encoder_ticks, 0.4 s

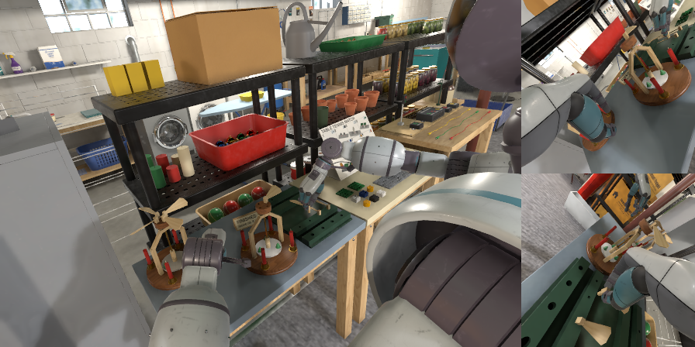R joints 74 40 -53 84 90 -70 -73, 777 -167 874, 23 3 -97, -14 99 0, 0, tips 21 46 153, 24 73 155, 9 54 82. L joints 30 49 -11 123 39 -57 6, 662 291 928, 33 2 -94, -85 45 -28, 16, tips 21 -33 153, 23 -84 155, 9 -54 93. Torso joints 485. Base. Camera 1 453 1546, 79 -42 -46, -52 -85 -11
2892,2503,1444,2999,3076,1250,1212,0,21,46,153,24,73,155,9,54,82,2385,2607,1920,3452,2490,1395,2113,16,21,-33,153,23,-84,155,9,-54,93,485,0,0,2048

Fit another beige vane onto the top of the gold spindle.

2970,2481,1448,3030,3106,1169,1246,0,23,56,150,26,64,152,9,55,78,2386,2607,1920,3453,2491,1394,2114,16,22,-33,153,23,-84,155,9,-54,93,484,0,0,2048
